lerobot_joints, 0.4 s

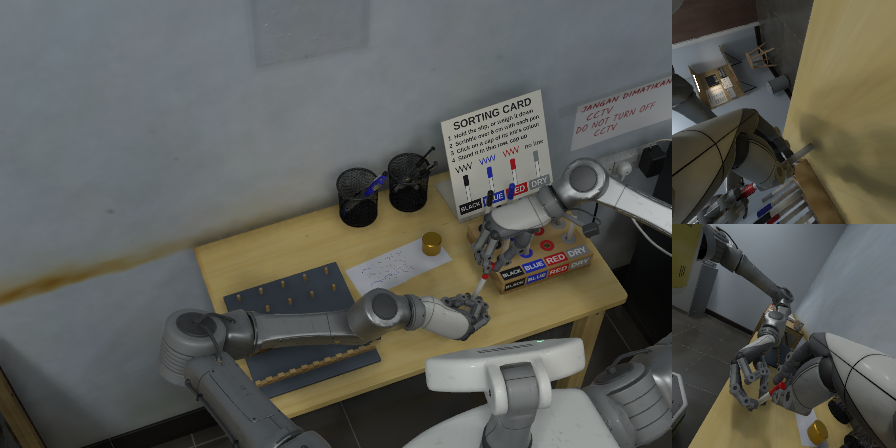R joints 39 78 -35 108 -47 60 126, 486 -216 139, -6 36 -93, 18 92 34, 5, tips 16 38 134, 26 60 135, 7 58 134, -11 47 60. L joints 78 37 -96 111 -33 1 21, 478 -178 51, 56 -76 -34, 83 53 19, 4, tips 17 -42 133, 25 -63 135, 7 -62 135, -11 -40 65. Torso joints 523. Base. Camera -451 394 1602, 60 -20 -77, -35 -94 -3
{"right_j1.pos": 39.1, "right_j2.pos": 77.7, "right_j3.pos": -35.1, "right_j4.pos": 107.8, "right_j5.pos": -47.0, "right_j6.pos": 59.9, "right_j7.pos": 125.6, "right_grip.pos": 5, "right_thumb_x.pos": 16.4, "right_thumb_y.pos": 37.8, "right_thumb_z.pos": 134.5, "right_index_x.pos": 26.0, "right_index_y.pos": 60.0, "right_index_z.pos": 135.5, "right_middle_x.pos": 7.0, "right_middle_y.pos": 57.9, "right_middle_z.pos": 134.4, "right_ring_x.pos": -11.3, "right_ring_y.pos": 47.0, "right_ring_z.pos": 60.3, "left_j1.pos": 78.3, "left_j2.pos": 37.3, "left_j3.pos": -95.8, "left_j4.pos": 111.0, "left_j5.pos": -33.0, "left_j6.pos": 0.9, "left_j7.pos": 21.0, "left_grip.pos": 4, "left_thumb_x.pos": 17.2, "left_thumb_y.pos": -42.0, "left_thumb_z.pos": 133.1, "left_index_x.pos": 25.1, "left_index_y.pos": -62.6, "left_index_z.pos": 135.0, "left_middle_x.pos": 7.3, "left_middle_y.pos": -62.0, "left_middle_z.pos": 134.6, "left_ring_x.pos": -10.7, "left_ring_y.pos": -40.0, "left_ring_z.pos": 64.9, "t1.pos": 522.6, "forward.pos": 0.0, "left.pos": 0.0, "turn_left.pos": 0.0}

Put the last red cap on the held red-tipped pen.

{"right_j1.pos": 39.1, "right_j2.pos": 77.7, "right_j3.pos": -35.1, "right_j4.pos": 107.8, "right_j5.pos": -47.0, "right_j6.pos": 59.9, "right_j7.pos": 125.6, "right_grip.pos": 15, "right_thumb_x.pos": 15.4, "right_thumb_y.pos": 33.1, "right_thumb_z.pos": 134.0, "right_index_x.pos": 26.1, "right_index_y.pos": 66.8, "right_index_z.pos": 135.0, "right_middle_x.pos": 7.0, "right_middle_y.pos": 66.4, "right_middle_z.pos": 134.6, "right_ring_x.pos": -11.3, "right_ring_y.pos": 46.0, "right_ring_z.pos": 62.8, "left_j1.pos": 78.2, "left_j2.pos": 37.3, "left_j3.pos": -95.8, "left_j4.pos": 111.0, "left_j5.pos": -33.0, "left_j6.pos": 0.9, "left_j7.pos": 21.0, "left_grip.pos": 0, "left_thumb_x.pos": 22.3, "left_thumb_y.pos": -67.4, "left_thumb_z.pos": 122.0, "left_index_x.pos": 22.9, "left_index_y.pos": -49.1, "left_index_z.pos": 129.6, "left_middle_x.pos": 5.9, "left_middle_y.pos": -48.1, "left_middle_z.pos": 127.6, "left_ring_x.pos": -10.7, "left_ring_y.pos": -39.9, "left_ring_z.pos": 64.8, "t1.pos": 522.7, "forward.pos": 0.0, "left.pos": 0.1, "turn_left.pos": 0.0}
